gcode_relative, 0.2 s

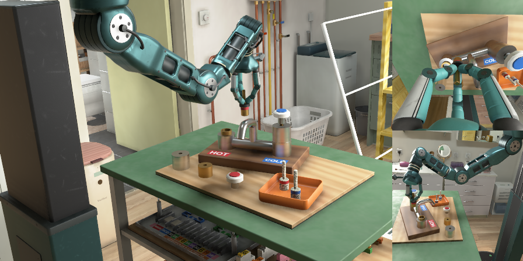R 635 105 206, 1 0 -100, -49 -87 -1, 4, tips 0 -11 152, 9 5 152, -9 5 152. Base. Camera -512 -925 631, 63 70 -32, 73 -68 -6

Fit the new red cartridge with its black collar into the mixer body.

G91 G1 X-26.1 Y24.5 Z-9.7 A-0.1 B0.0 C6.2 S0.0
